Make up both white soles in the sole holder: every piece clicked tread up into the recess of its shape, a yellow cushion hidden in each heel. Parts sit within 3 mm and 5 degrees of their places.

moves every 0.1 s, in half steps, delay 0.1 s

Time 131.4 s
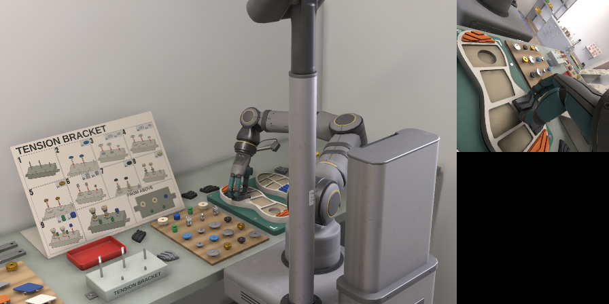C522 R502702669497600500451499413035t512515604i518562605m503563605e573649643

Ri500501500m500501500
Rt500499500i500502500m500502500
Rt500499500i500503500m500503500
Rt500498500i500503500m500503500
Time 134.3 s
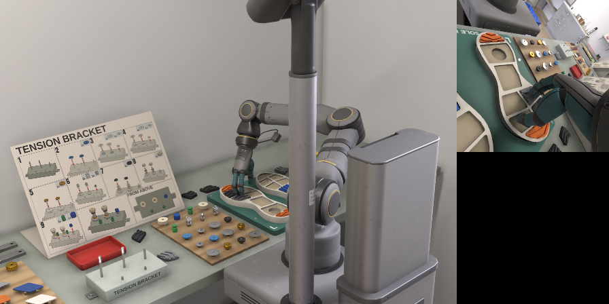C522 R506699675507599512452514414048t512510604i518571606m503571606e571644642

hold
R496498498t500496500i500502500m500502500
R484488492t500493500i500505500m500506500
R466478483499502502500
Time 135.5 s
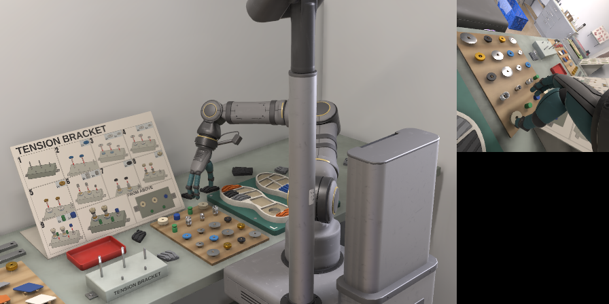C522 R473693658505600507444509418060t512503604i518575606m503576605e556641646

R346504418492512507500
R348508419494514508500
R354516424494512508500
R365520430495512506500e398526493
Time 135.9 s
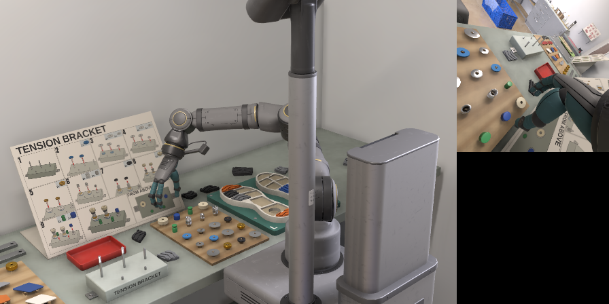C522 R450694645503600503439504421060t512503604i518575606m503576605e540641647

R392528443e417528492
R421532458497508505500
R452526476
hold
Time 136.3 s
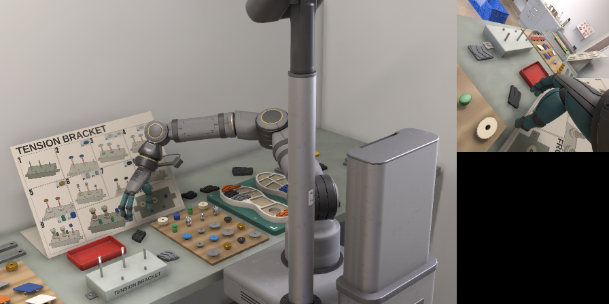C522 R433698636501600500435501424060t512503604i518575606m503576605e525645646

hold
hold
hold
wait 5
R502498501
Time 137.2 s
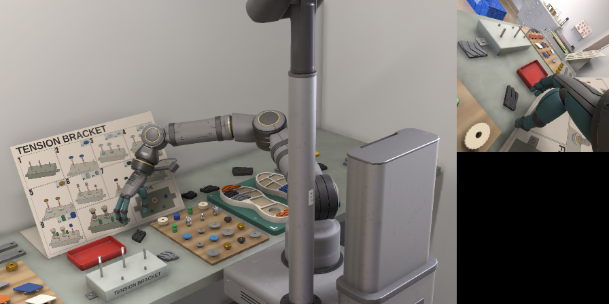C522 R431699635500600500434500425060t512503604i518575606m503576605e523646646

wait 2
R507514486
R514528473
R520542465498498499500
R523546467
R518546478
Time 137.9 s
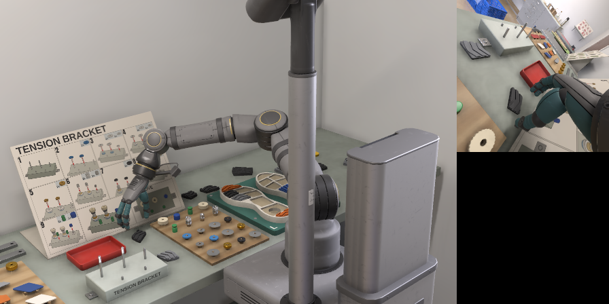C522 R432702632500600500434500425060t512503604i518575606m503576605e525646646

R511542488500500500500
R504530496
hold
hold
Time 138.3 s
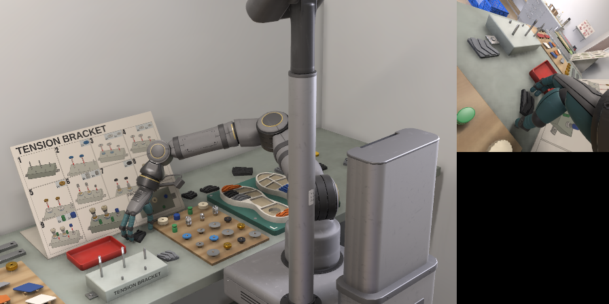C522 R435709629500600500435500424060t512503604i518575606m503576605e526647647

hold
R501498503t500503500i500498500m500497500
R501496503t500509500i500492500m500492500
Rt500513500i500489500m500488500
Rt500512500i500489500m500488500
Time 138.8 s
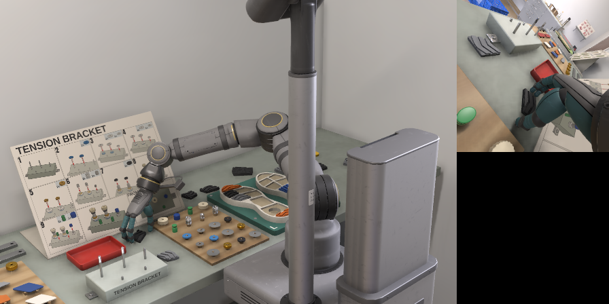C522 R435710629500600500435500424054t512506604i518572606m503573605e526648647

Rt500511500i500489500m500488500
Rt501498500i500499500m500499500
Rt501503499i499498499
Rt501509499i499496499m500500499
